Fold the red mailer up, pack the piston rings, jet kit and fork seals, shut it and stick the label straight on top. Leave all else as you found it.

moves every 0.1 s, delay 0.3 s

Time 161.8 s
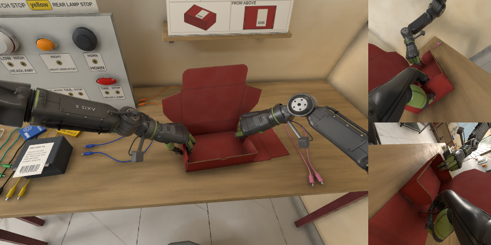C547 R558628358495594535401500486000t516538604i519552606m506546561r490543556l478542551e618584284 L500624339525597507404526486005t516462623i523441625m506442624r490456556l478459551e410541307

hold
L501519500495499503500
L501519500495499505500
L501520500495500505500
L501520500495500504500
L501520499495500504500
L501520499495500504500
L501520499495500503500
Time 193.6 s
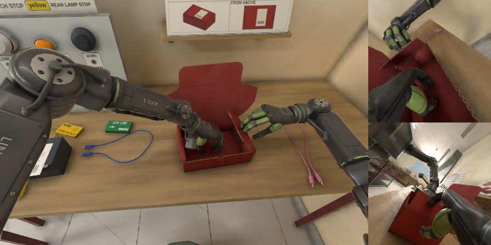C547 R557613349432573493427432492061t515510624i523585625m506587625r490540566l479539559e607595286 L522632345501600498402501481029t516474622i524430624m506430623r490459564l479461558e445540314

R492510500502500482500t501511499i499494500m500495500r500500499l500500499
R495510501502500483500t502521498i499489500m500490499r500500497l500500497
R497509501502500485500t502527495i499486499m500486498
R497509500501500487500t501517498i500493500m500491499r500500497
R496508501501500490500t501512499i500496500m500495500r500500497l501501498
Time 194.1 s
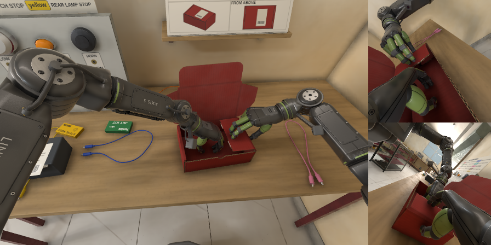C547 R552618348459591496409459490057t515514624i523585625m506586625r490540565l479539559e610592286 L522632345501600498402501481029t516474622i524430624m506430623r490459564l479461558e445540314

R496508501501500492500t501506500i501500500m500499501r500501498
R497509500500500493500l500501499e501496502
R498509500500500493500t501512498i500494499m500494500
R499507501500500494500t501513497m500493499
R500505501500500494500t501514497i499493499m500492499
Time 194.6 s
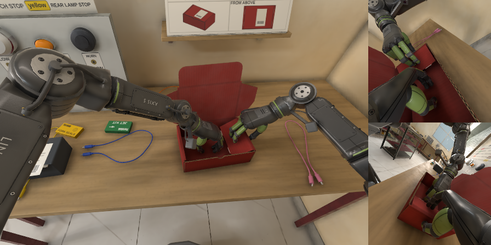C547 R553621349479598499403479490039t515522624i523576625m507576624r490541561l479540555e611589288 L522632346501600498402500481029t516474622i524430624m506430623r490459564l479461558e445540315

R500506501500500494500t501514497i499494499m499492498
R500505501500500495500t501515497i499494499m499492498
R499504501t501514497i500494499m499492498
Rt501515496i500493499m500492498r500500499
Rt501516496i500493499m500492498l500500499
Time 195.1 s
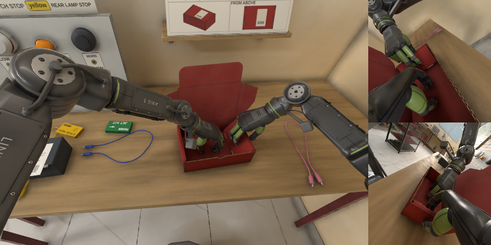C547 R554624349492600499401492490028t516528623i523570624m506571624r490541561l478540555e611587290 L522632346501600498402501481029t516474622i524430624m506430623r490459564l479461558e445540315

Rt501517495i499493499m500492498r500501499
Rt501519495i499493499m500493498r500501499
Rt502519494m500493498r499501498l501500499
Rt501517495i500496499m500495498r499501498l501501498
Rt501510497i500500499m500499499r500501497
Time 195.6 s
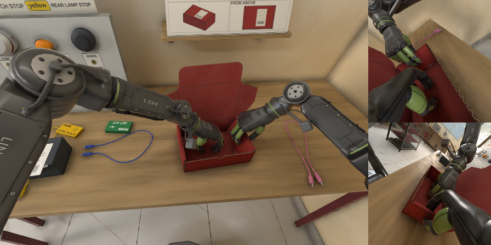C547 R555624349493600500401493490019t516532622i523565624m506566624r490541560l478540554e611587290 L522632346501600498402500481029t516474622i524430624m506430623r490459564l479461558e445540315

Rt500506499i500502500m500501500l500501498
Rt500508498i500501500
R497502500t502521492i499493498m499493497r500500501
R498503500t502526490i499490498m499490497l500500501
R499503500t503528489i499489497m500488496
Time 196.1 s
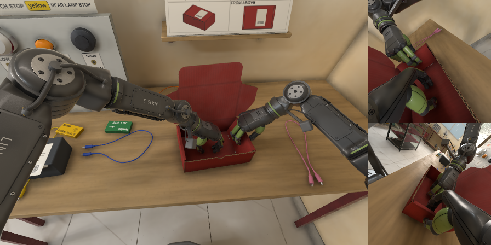C547 R555624349493600500401493490020t516531623i523566624m506566623r490543557l478541552e611587290 L522632346501600498402500481029t516474622i524430624m506430623r490459564l479461558e445540315

R498501500t503527489i499490497
R499502500t503528488i499489496m500489495r500500499
R499502500499501500500t503529487m499488495
R500502500i499488496m499487495
R500502500t504530486i498487496l501500499
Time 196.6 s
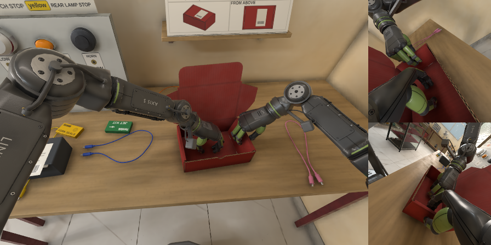C547 R555624349493600500401493490014t515534622i523563624m507564623r490543558l478542552e611586289 L522632345501600498402501481029t516474622i524430624m506430623r490459564l479461558e445540314

R501502500499500502500t504530485m499486494
R502501500499500505500t504531485i498486495m499485494l500500499
R502501501499500510500
R502501501498500515500t505534483i498482493m499481492r499500499
R502500500498500517500
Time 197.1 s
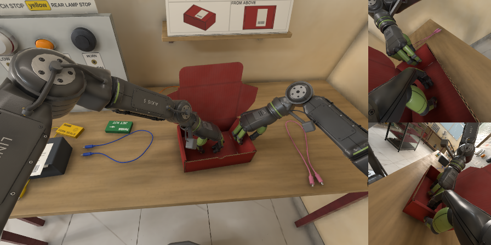C547 R556624349491600499401491491013t515536622i523564624m506565624r490543557l479542552e612586289 L522632345501600498402501481029t516474622i524430624m506430623r490459564l479461558e445540314

R502500500498500517500i498480492m499479490r500501499
R501500500498500518500
R500499500498500518500
R499498500498499518500t505531484i498484494m497482491
R499498500499499517500
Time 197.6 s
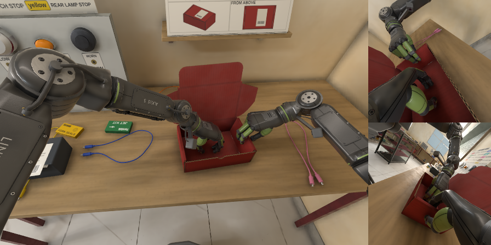C547 R557624349465594497407465492008t515539622i523562624m508563625r490543556l478542551e612590285 L522632345501600498402500481029t516474622i524430624m506430623r490459564l479461558e445540314

R498497500500500511500
hold
R496497501501500496500
R495497501501500489500
R494498502502500486500e508488502
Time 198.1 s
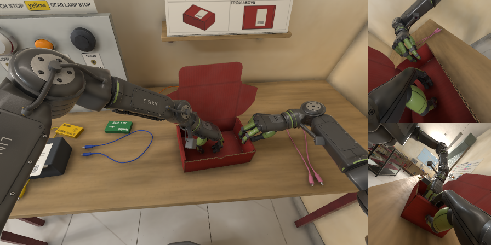C547 R557624349445583495417445493005t513540622i522560624m502560625r490543556l478542551e609595284 L522632345501600498402500481029t516474622i524430624m506430623r490459564l479461558e445540314

R494499502502500484500t508532483m504482489
R494500502502500483500
R494501501501501485500
R496501500501501491500t505532482m496485491
R497502500500500497500
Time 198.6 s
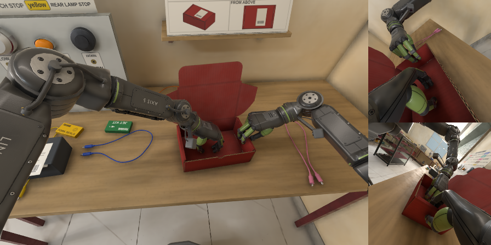C547 R557623349468595497406468492004t514540622i522558624m507559624r490543556l478542551e612590286 L522632346501600498402500481029t516474622i524430624m506430623r490459564l479461558e445539315

R498502500
hold
Rt505530484i498488495m498486492
R498505501t505526487i499490496m498488493
R498507501t504524489i499492497m498489494
R497510501500500498500t504521491i499493497m499490495
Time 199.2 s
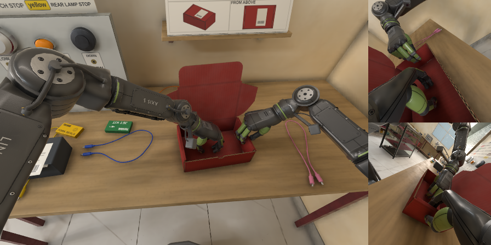C547 R557623349479598498403479492004t515539622i522557623m507558623r490543556l478542551e613587287 L522632345501600498402500481029t516474622i524430624m506430623r490459564l479461558e445539314

R497512501500500497500t504520492
R497514501500500497500t503520492m500491497
R497517501499500496500t503519492i499493498m499492497
R497518501498500496500t503518493
R497519500498500496500 L495518497
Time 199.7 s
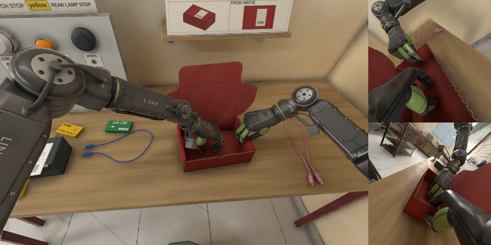C547 R557624349481598499402481492004t515540622i522558623m506559623r490543556l478542551e613587287 L522632346501600498402500481029t516474622i524430624m506430623r490459564l479461558e445540315

R497519500498500496500
R497520500
hold
R497521500497499498500t503516494i500493498m500492497
hold
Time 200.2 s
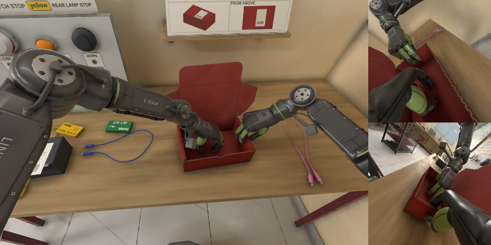C547 R557624350486599501401486492004t515541622i522559624m506560623r490543556l478542551e613587288 L522632346501600498402501481029t516473622i524430624m506429623r490459564l479461558e445540316

hold
Rt502516494
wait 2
R497518500t501508497i499497499m499496499 L496508497i500495502m501495502l500500501
R498516500t500501500i500500501m500499500 L496496497t499509503i500494502m501494502r500501501e496494499
R498514500t500498500i500502500m500502500 L498480498t499508501i500494501m501495501e491488498
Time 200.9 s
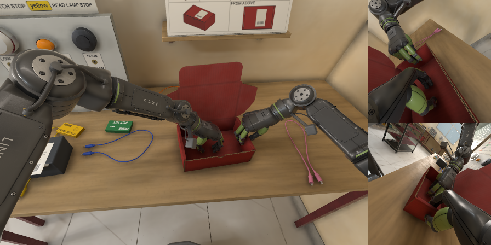C547 R557625350486599502401486491004t515540622i523559624m507560623r490543555l478542551e613587289 L522632347501600498402501481029t516473622i524430624m506429623r490459564l479461558e445540316

R499511499t500497500i500504500m500504500 L499464500m500497500r500500501l501500501e490477495
R500508499t500491501i500508500m500509501r500498502l500500501 L496458496501500499500t500502500r500500501
R501505499t499488501m500507501r500498504l500500503 L492461489501501496500t500505500i500495500m500495500
R501500499t499489502i500505501r500497509l500499503 L485466480501501492500t500509500i500491500m500491500
R500492499497501499500t500491501i500506501m500504501r500498509l501498505 L477473471502501490500
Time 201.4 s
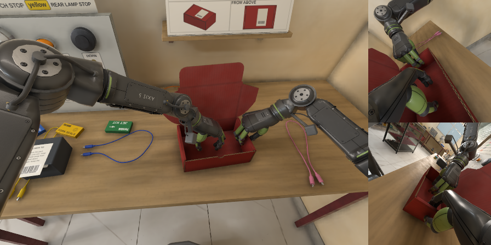C547 R557625349486599502401487491010t516537622i523561624m506562624r490543555l478542551e613587287 L521624344500600497402499482045t515483624i523423625m507423625r490460565l479461559e442534313

R501478499496501499500t500492501i500508501m500507501r500499508l501499503 L471478463503501487500i500496500
R503466500497502500500i500506500m500505500l500500503 L468481458503501485500
R509468501498505501500t500485500i500515500m500515500l500500502 L469483458502501485500
R515475502499509503500t500480500i500520500m500520500 L475486464502501488500
R521483504501513505500l501499502 L486492479501501493500
